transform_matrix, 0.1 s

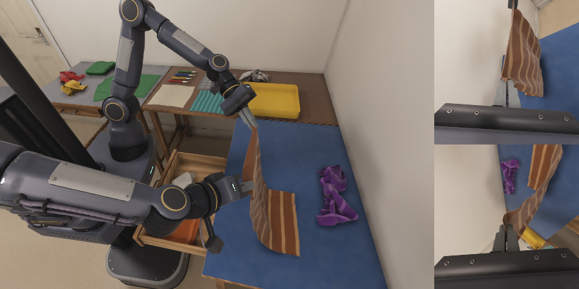R 567 -126 1153, 63 60 -50, -65 5 -76, 2. L 575 93 1159, 58 -62 -53, -65 4 -76, 2. Base. Camera 550 -405 1589, -13 68 -72, 99 14 -5
right matrix: 0.432 -0.649 0.627 0.567 -0.800 0.045 0.598 -0.126 -0.416 -0.760 -0.499 1.153; gripper: 0.002
left matrix: -0.491 -0.654 0.576 0.575 -0.783 0.041 -0.621 0.093 0.383 -0.756 -0.531 1.159; gripper: 0.002
base: 0.000 0.000 0.000

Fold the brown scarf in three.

right matrix: 0.427 -0.659 0.619 0.543 -0.800 0.045 0.599 -0.125 -0.422 -0.751 -0.508 1.138; gripper: 0.000
left matrix: -0.491 -0.667 0.561 0.551 -0.782 0.053 -0.621 0.095 0.385 -0.743 -0.547 1.144; gripper: 0.004
